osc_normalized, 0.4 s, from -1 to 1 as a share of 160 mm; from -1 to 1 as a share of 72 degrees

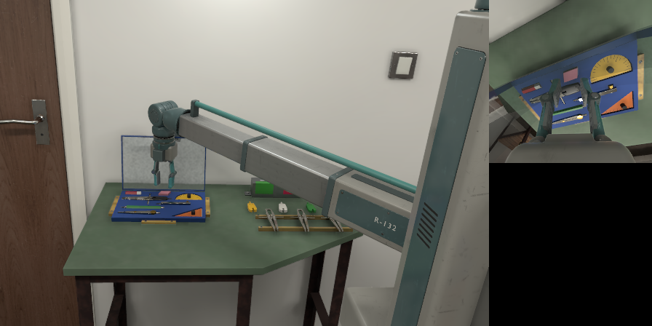R 724 626 60, 7 1 -100, -33 -94 -3, 35. Camera -549 519 630, 93 -11 -36, -9 -99 6

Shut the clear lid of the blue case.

[-0.081, 0.006, 0.660, -0.008, 0.031, 0.162, -0.28]
